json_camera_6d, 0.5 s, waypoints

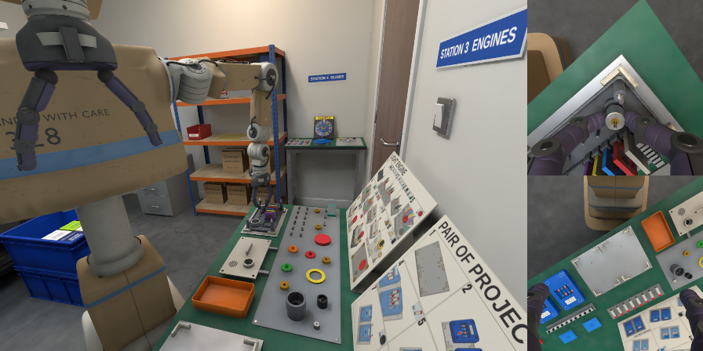R -223 -40 325, 6 94 34, 75 -27 60, 126, tips 0 -74 146, 0 74 147. L -3 125 1018, 7 94 34, 81 -26 53, 15, tips 0 16 146, 0 -15 147. Base. Camera 1287, -7 -94 -34
{"right": {"position": [-0.223, -0.040, 0.325], "rotation": [-0.656, -0.219, 0.722, 0.752, -0.270, 0.601], "gripper": 0.126, "thumb": [0.000, -0.074, 0.146], "index": [0.000, 0.074, 0.147]}, "left": {"position": [-0.003, 0.125, 1.018], "rotation": [-0.580, -0.240, 0.778, 0.811, -0.255, 0.526], "gripper": 0.015, "thumb": [0.000, 0.016, 0.146], "index": [0.000, -0.015, 0.147]}, "base": [0.000, 0.000, 0.000]}

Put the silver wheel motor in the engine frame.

{"right": {"position": [-0.223, -0.040, 0.325], "rotation": [-0.656, -0.218, 0.722, 0.752, -0.270, 0.601], "gripper": 0.126, "thumb": [0.000, -0.074, 0.146], "index": [0.000, 0.074, 0.147]}, "left": {"position": [-0.003, 0.132, 1.020], "rotation": [-0.580, -0.240, 0.778, 0.812, -0.255, 0.526], "gripper": 0.000, "thumb": [0.000, 0.007, 0.143], "index": [0.000, -0.002, 0.142]}, "base": [0.000, 0.000, 0.000]}
